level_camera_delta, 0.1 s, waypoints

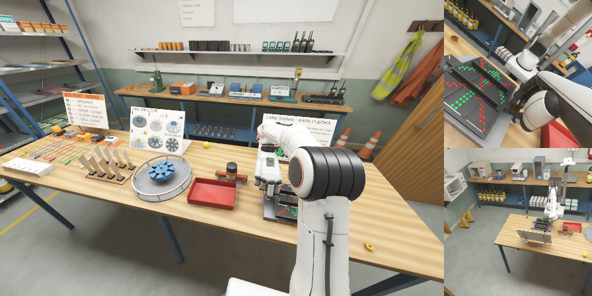R 221 581 442, 0 100 -6, -11 -6 -99, 14, tips 17 50 175, 35 84 177, 8 86 177, -15 61 80, -32 60 72. Base. Camera 656, 0 59 81, 100 0 0

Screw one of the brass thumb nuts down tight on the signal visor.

R497500499501538501486t513524492i497489496m500488495r500500500l501500500 B500500500
